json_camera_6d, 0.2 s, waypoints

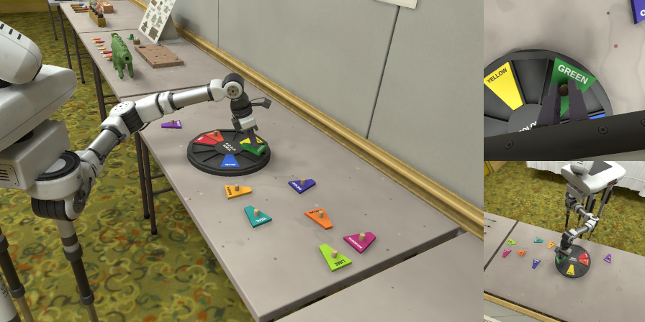R 42 -63 1302, 31 77 56, 23 52 -83, 12. Base. Camera 715, 4 -85 -53
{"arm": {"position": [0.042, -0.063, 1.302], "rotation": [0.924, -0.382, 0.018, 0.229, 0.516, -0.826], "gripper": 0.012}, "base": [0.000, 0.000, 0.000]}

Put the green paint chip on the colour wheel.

{"arm": {"position": [0.040, -0.058, 1.323], "rotation": [0.926, -0.379, 0.007, 0.221, 0.524, -0.823], "gripper": 0.000}, "base": [0.000, 0.000, 0.000]}
